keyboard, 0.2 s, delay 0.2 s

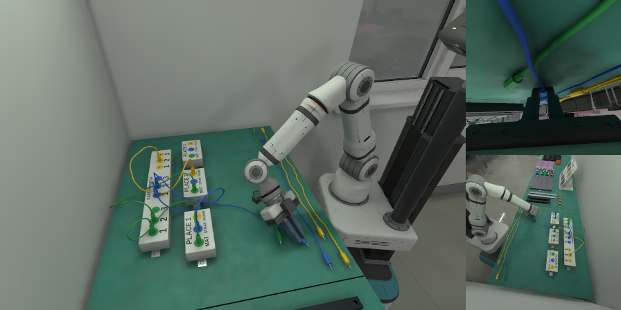R 180 607 438, 54 67 -51, 69 0 72, 12. Base. Camera 1424, -1 59 81, 100 1 0

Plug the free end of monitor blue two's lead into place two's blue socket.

> a3 r17 w1 q1 x12
